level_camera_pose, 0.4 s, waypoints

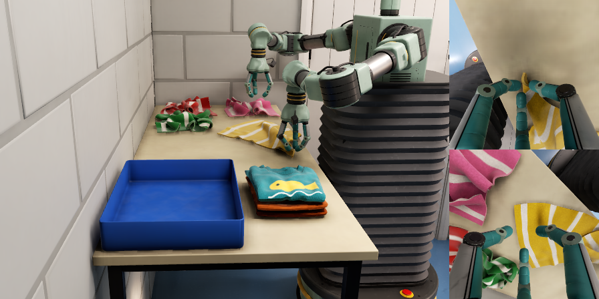R 138 377 1894, 0 100 0, 17 0 -98, 45, tips 0 -31 146, 27 16 146, -26 15 146. L 232 467 1446, 0 100 0, -94 0 -34, 16, tips 0 18 145, 14 -7 144, -9 -11 143. Base. Camera 506, 0 31 95, 100 -1 0
R535594724500600500517500402045t500500500i500500500m500500500 L558617611500600500406500466016t500500500i500500500m500500500 B500500500

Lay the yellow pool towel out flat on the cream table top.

Rt500499500 L558617611500600500406500466046t500513502i513490502m482496503
